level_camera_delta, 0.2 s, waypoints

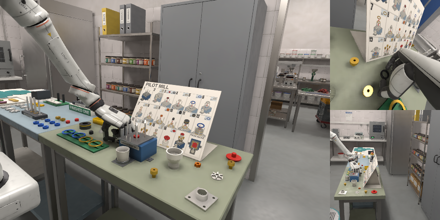R -191 372 816, 4 100 8, 100 -4 2, 25, tips 23 34 155, 24 99 156, 9 62 105, -14 57 94, -30 55 85. Base. Camera 371, 1 25 97, 100 -5 0

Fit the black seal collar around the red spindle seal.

R500497500499500500492t501506500i501495500m500500500r500500500l500500500 B500500500
